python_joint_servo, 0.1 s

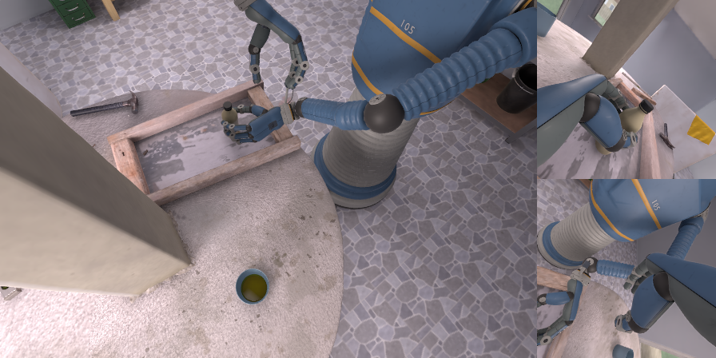R joints 107 45 76 102 135 64 65, 598 -111 422, 38 36 -85, -84 52 -15, 80, tips 26 22 198, 37 128 200, 7 128 199, -22 129 194. L joints 69 -7 49 73 -16 70 29, 712 -263 127, 51 -82 -27, -85 -53 -2, 57, tips 28 -31 198, 37 -114 200, 7 -115 200, -22 -110 193. Torso joints 402. Camera 975 443 1100, -22 -35 -91, -83 55 -1
right.servo_j([1.864, 0.783, 1.320, 1.781, 2.362, 1.112, 1.130])
right.gripper.move(0.080)
right.move_thumb(0.026, 0.022, 0.198)
right.move_index(0.037, 0.128, 0.200)
right.move_middle(0.007, 0.128, 0.199)
right.move_ring(-0.022, 0.129, 0.194)
left.servo_j([1.197, -0.129, 0.861, 1.269, -0.277, 1.219, 0.507])
left.gripper.move(0.057)
left.move_thumb(0.028, -0.031, 0.198)
left.move_index(0.037, -0.114, 0.200)
left.move_middle(0.007, -0.115, 0.200)
left.move_ring(-0.022, -0.110, 0.193)
torso.move(0.402)

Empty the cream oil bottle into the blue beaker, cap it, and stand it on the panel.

left.servo_j([1.187, -0.133, 0.856, 1.252, -0.282, 1.213, 0.513])
left.gripper.move(0.043)
left.move_thumb(0.028, -0.061, 0.191)
left.move_index(0.037, -0.096, 0.196)
left.move_middle(0.007, -0.106, 0.197)
left.move_ring(-0.022, -0.107, 0.193)
